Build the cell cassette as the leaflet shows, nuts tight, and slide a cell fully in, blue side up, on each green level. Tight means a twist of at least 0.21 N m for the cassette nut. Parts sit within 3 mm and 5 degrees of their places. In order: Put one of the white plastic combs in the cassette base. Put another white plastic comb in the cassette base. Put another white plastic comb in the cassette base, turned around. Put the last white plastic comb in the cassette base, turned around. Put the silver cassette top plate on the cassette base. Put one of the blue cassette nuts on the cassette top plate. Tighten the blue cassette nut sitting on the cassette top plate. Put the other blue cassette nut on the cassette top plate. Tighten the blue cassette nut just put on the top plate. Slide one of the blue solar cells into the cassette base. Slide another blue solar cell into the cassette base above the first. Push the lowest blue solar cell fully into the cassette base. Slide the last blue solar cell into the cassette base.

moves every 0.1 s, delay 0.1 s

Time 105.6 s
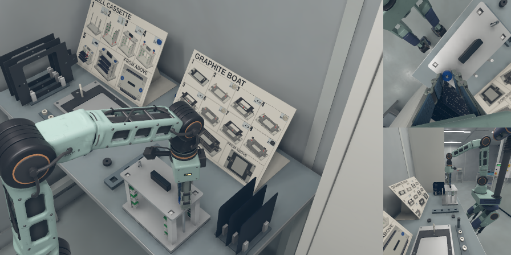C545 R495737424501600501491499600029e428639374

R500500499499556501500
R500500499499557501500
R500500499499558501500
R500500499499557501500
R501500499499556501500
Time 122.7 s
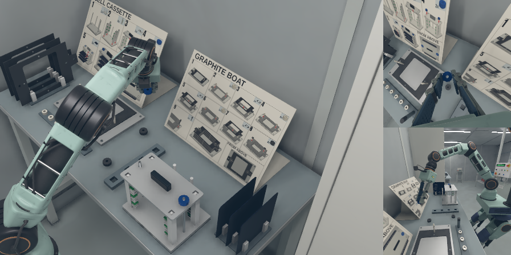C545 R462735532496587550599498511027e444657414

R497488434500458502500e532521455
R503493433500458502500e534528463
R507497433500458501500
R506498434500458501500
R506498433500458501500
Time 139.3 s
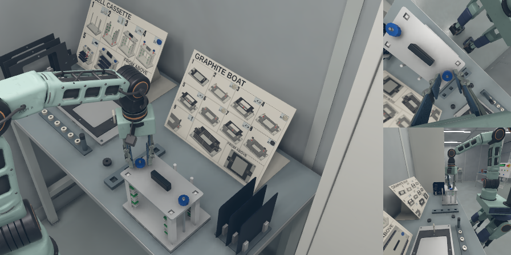C545 R464737455500600501405500469039e401639399

R500500500500441499500
R500500500500442499500
R500500501501441499500
R500500500501441499500
R500500500500442499500
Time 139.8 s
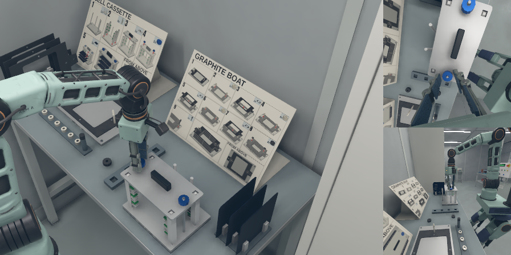C545 R464737455500600501486501401039e401639399

R500500500500442499500e498500503
R500500500500441499500e499500501
R500500499501442499500e500500500
R500500500501441499500
R500500500500442499500
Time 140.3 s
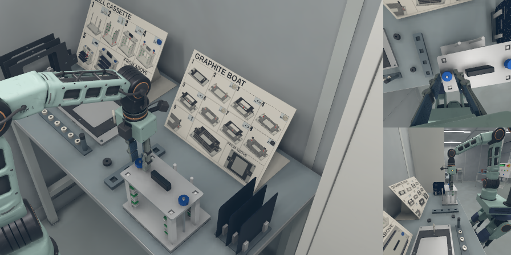C545 R464737455500600501582501443039e402639399

R500500501500442499500e499500502
R500500500500441498500e501500498
R500500499501441499500e500500499
R501500499501441499500
R499500501500441499500
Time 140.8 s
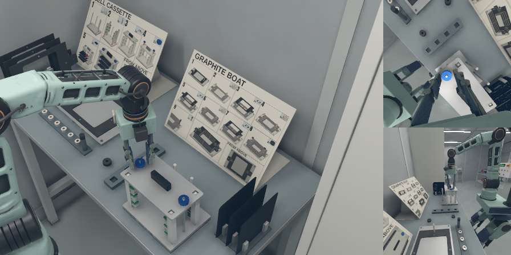C545 R464737455500600501589500546039e401639400

R499500501500442498500
R500500500501441499500e501500498
R501500499501442499500
R500500501500443499495e498500503
R500500500500447499500e495500507
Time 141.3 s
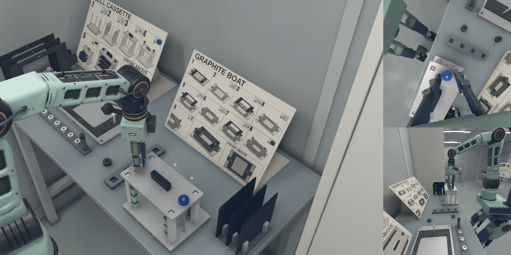C545 R464737456500600501500499600039e402639398

R500500501500455499462
R501500499500475500500
hold
hold
hold
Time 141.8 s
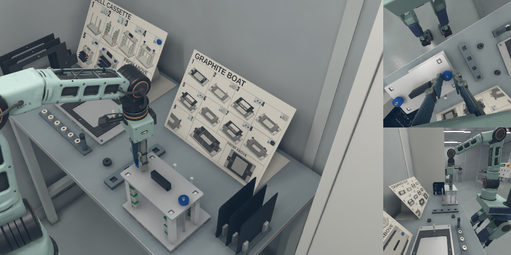C545 R464737455500600500449500586029e400639402

hold
R500500500500524500500
R500500500500548500500e505500491
R500500500500556501500
R500500500500558501500
